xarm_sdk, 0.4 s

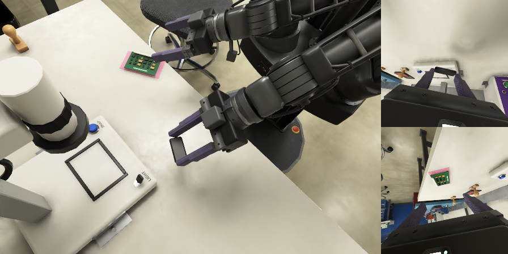R 473 -269 120, 46 -70 -54, 84 55 0, 110. L 643 -13 113, 63 -32 -71, 45 89 0, 59. Camera 792 117 602, -36 -27 -89, -73 67 9
right.set_servo_cartesian([472.6, -268.7, 120.4, -179.6, 57.1, 123.5])
right.set_gripper_position(849)
left.set_servo_cartesian([643.1, -12.7, 112.6, 179.8, 44.6, 153.0])
left.set_gripper_position(455)

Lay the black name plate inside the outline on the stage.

right.set_servo_cartesian([472.5, -269.2, 120.3, -179.6, 57.1, 123.5])
left.set_servo_cartesian([713.6, -83.6, 111.4, 179.7, 45.3, 159.4])
left.set_gripper_position(402)
